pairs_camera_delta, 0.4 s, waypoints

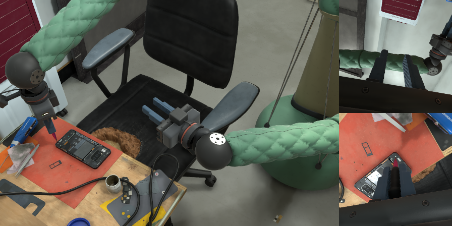R -340 38 950, 1 67 74, -53 -63 57, 15. L -46 -17 878, -72 -51 47, -70 54 -48, 28. Camera 817, -1 -67 -74

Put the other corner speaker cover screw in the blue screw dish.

R: position x=+0 y=-2 z=-1 rotation rx=+0.4 ry=+32.2 rz=+35.7 grip=-15 | L: position x=+1 y=+0 z=+0 rotation rx=+0.0 ry=-0.1 rz=+0.0
